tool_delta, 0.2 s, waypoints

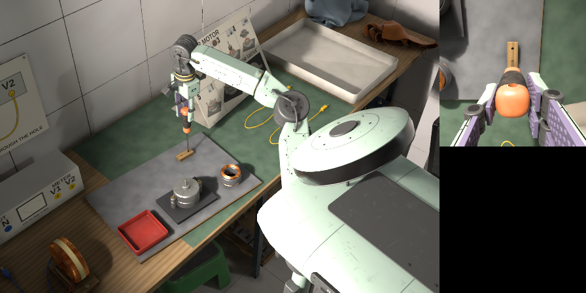R -108 1094 1281, -1 100 0, -65 -1 76, 31. Base. Camera 2148, 0 70 72, 100 0 0

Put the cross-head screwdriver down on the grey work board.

R500500507501501500491 B500500500
